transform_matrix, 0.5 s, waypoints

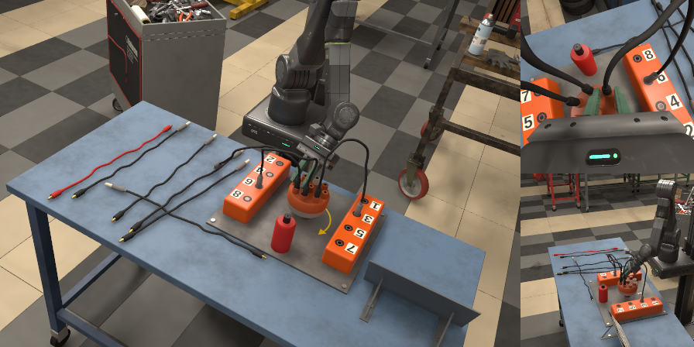R 485 227 142, 61 -18 -77, -27 -96 1, 25. Base. Camera 1569 529 1028, -73 -29 -62, -46 88 14
matrix: 0.747 -0.271 0.608 0.485 -0.206 -0.963 -0.176 0.227 0.633 0.006 -0.774 0.142; gripper: 0.025
base: 0.000 0.000 0.000

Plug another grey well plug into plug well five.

matrix: 0.748 -0.271 0.606 0.444 -0.206 -0.962 -0.177 0.233 0.631 0.008 -0.776 0.197; gripper: 0.031
